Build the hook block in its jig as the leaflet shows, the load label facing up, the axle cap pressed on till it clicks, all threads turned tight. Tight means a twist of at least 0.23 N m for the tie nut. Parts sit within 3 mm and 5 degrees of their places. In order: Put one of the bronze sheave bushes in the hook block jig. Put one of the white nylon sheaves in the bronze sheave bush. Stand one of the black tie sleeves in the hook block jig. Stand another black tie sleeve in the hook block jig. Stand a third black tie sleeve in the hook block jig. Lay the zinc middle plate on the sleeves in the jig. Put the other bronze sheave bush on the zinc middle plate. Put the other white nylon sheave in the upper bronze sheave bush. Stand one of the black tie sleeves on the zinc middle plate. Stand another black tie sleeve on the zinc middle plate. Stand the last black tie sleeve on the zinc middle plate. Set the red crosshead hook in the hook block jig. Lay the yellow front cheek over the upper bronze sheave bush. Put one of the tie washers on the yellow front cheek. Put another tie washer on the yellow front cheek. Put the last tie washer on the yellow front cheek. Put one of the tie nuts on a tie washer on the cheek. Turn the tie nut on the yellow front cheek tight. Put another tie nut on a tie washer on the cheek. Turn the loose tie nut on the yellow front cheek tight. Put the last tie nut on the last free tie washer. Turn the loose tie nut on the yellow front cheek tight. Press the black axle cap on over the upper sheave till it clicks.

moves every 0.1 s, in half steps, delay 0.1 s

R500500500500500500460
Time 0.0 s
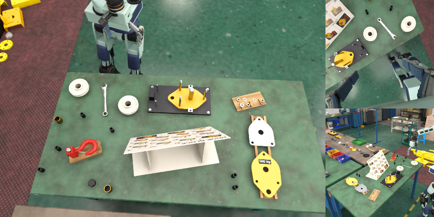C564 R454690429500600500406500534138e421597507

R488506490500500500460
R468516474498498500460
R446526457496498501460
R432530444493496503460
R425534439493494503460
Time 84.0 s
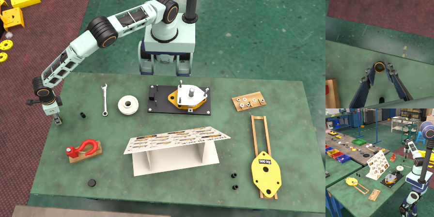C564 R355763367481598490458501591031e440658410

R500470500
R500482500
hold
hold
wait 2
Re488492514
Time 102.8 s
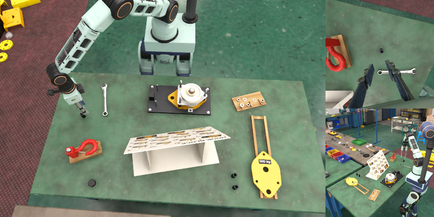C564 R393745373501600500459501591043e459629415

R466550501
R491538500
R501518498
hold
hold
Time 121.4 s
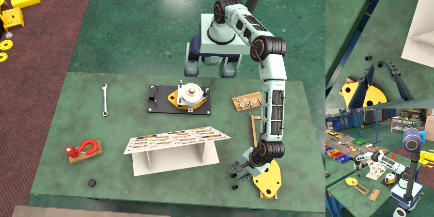C564 R579762292484598487435500576042e591658383

R500526500
R500514500
hold
hold
R500498500498500499474
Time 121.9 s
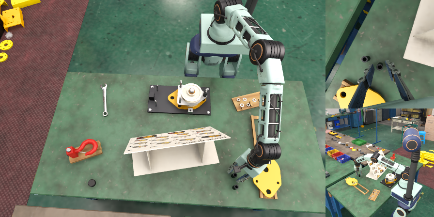C564 R579765293484598486435500576042e591660382

hold
R500500500500500500500
hold
hold
hold
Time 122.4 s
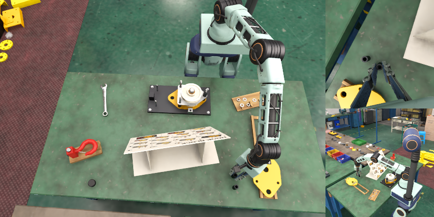C564 R579765292484598486435501576019e591660382

R500498500
R500484500
R500468500
R500464500
R500470500
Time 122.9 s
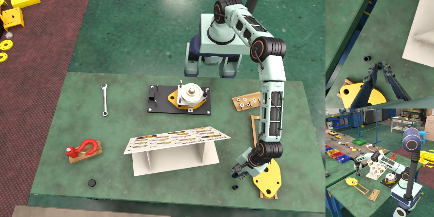C564 R579760293484598486435501576018e591656383

R500482500
hold
R500500500
hold
R502498505
R510494529
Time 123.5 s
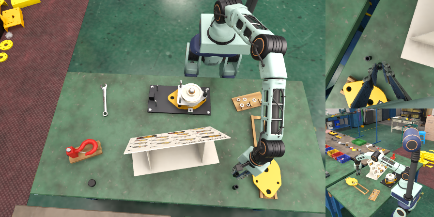C564 R579758292484598486435501576018e591655384

R518486558
R523478585
R520474601
R514470609502502501500
R504468611
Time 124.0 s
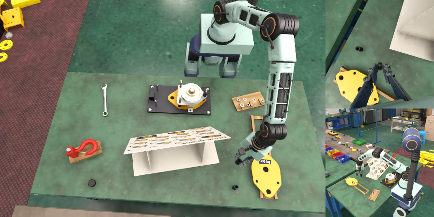C564 R583754309484598485435501576018e597638394

R490466607
R476466604503502499500
R462464597
R451464592504502502500
R441464585504502502500
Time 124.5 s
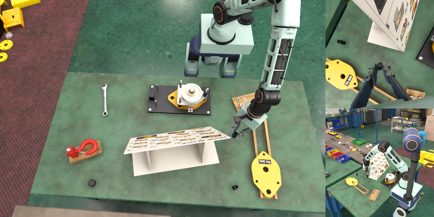C564 R578744340484598485436502577018e594613417

R428464578502504501500
R419464570
R414464562
R412466557504502500500
R408466555
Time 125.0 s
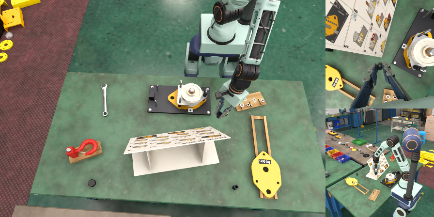C564 R560735359484598485438502578018e585604430

R405466554502502501500
R406468552
R408470551502502501500
R407474553502504501500
R408488551
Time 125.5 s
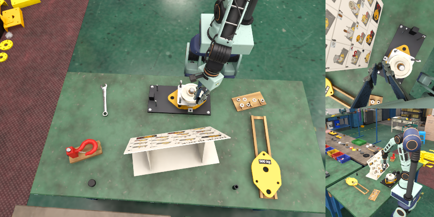C564 R535726374484598487439501579018e574598443

R415504547
R445526531
R479540512
R496532503
hold
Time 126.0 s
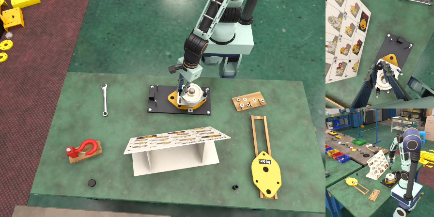C564 R517730384484598487440500580018e568599441

hold
hold
hold
hold
R502512501
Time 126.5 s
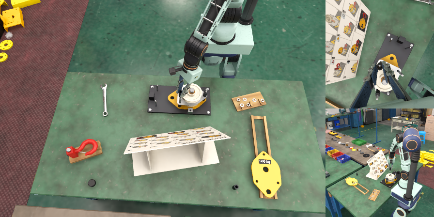C564 R517730384484598487440500580018e569599441

R502524501
R502524501
R502520501
R500528500
R500540500499500502500
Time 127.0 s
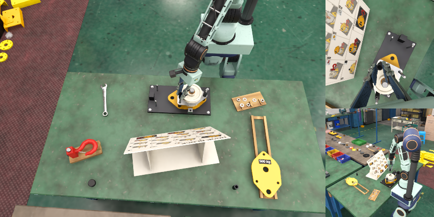C564 R518737385483598487440500580018e567601435

R500546500
R500546500
R500538500
R500530500
R502514501
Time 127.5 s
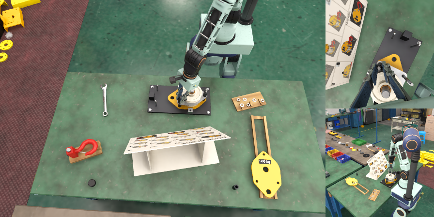C564 R518749384483598487440500580018e563606426

hold
R500502500
hold
R500502500501500498511
hold
hold
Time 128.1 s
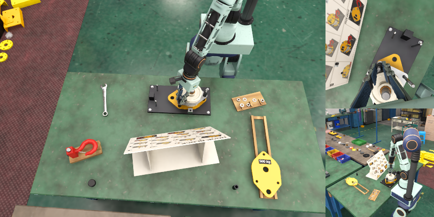C564 R518749384483598487440500580023e563606426

hold
R500494500
R500470500
R504442497
R513422491
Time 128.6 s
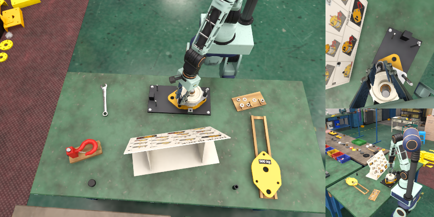C564 R518742384483598487440500580029e565603431

R528420480500496500500
R552438461500494500500
R573462447502494501513
R584480437502492501500
R586488438500490500500
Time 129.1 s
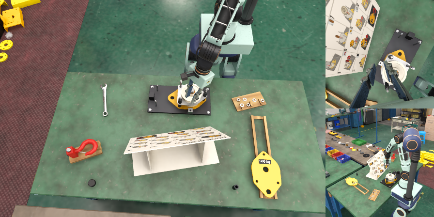C564 R531728375483598487437500577032e573599440

R587490436498488499500
R586492438500488500500
R589494437500488500500
R589494437499488497500e536514473
R587492436499486497500
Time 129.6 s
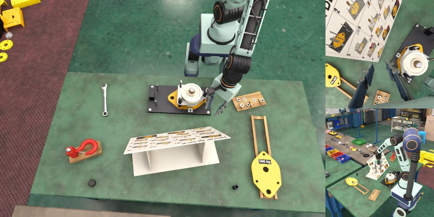C564 R555726357485598485429499570042e581601435

R583492434498486499500
R579492430498486499500
R578492427500486500500
R572492422500486500500
R566492414498486499500
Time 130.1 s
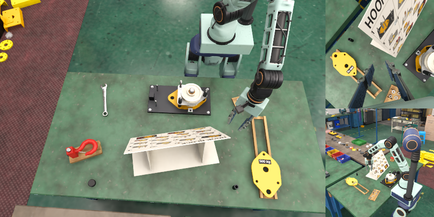C564 R579723335487598484419499559042e592609422

R553492410499486497500
R543492403499486497500
R524494396498486499500
R504494395498488499500
R483496394498488499500
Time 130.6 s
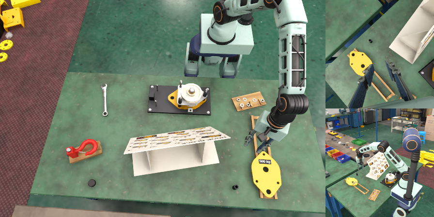C564 R589721311489598483413499550042e594620408

R466504397498488499500
R460520400496488498500
R461536407496488498500
R469562427497490501500
R475586446497490501500
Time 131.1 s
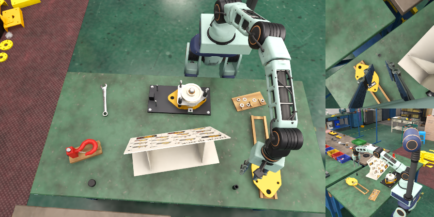C564 R580727286492598482408500540042e586645387

R488598470496492498500
R495598487496494498500
R500580496497494501500
R501558498
R500530500
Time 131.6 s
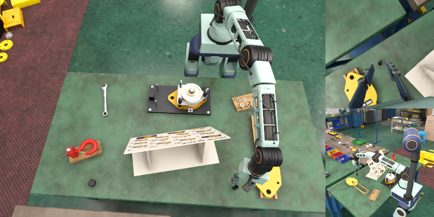C564 R577751280493598481406500533042e582664380

hold
hold
hold
hold
R503514499
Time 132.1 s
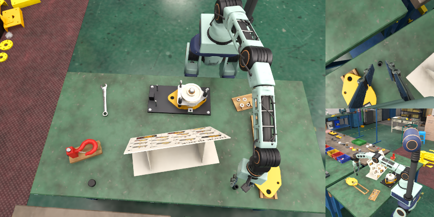C564 R577753280493598481406500533042e583666380

R503530499
R503542499
R500544500498500499500
R500536500
R500526500
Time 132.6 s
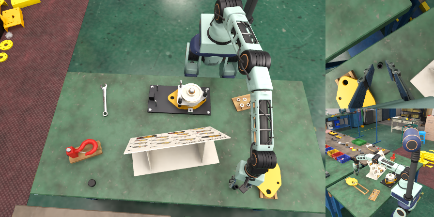C564 R578763280494598480406501533042e583670379

R500514500
hold
hold
R500500500500500500473
hold
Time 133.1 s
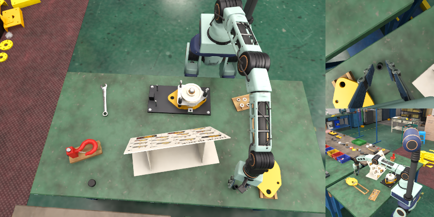C564 R578765280494598480406501533039e583671378

hold
hold
hold
hold
R501496498
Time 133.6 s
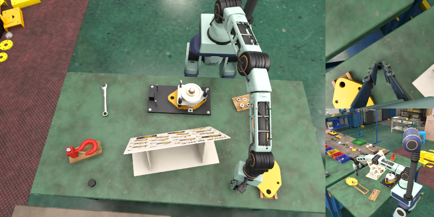C564 R578765280494598480406501533019e583671378

R501482498
R500470500
R500464500
R501470503
R500482500
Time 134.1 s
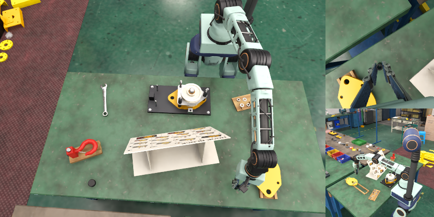C564 R578759280494598480406501533019e583668379

hold
hold
R500500500
hold
R501484503500496500500
R502458505500492500500
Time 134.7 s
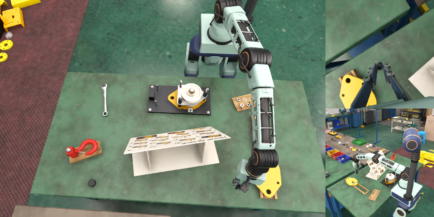C564 R578757280494598480406501533019e583667379

R510440520500484500500
R522442551500478500500
R532456576502472501500
R538466592502466501500
R539478597502462501500
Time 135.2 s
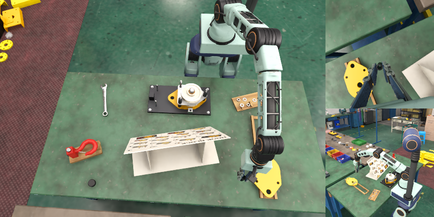C564 R583744292497597478401501514019e585639390

R539484602502458501500
R528486603504458500500
R509484605504458500500
R491484605504458500500
R478482600503460499500
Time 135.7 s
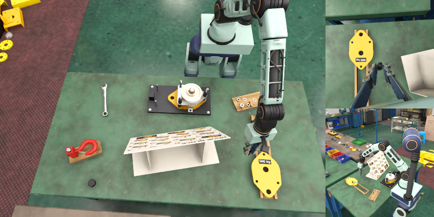C564 R590739319505597478403500475019e580618407

R465482599503462499500
R453482595502466501500
R447482590504470502500
R441482585504474500500
R435484582503482499500
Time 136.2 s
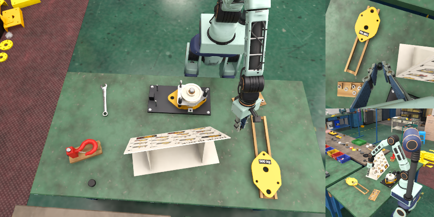C564 R580734345511598481417499445019e568606425

R431484582
R428482578
R428482574
R426482573
R424482574
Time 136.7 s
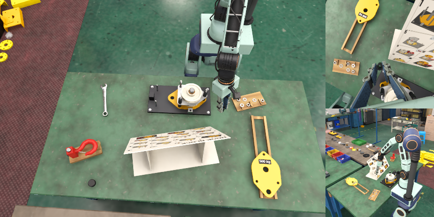C564 R561729367513598482420499440019e564599443

R425484572
R424484570
R423482571
R423482571
R425484570
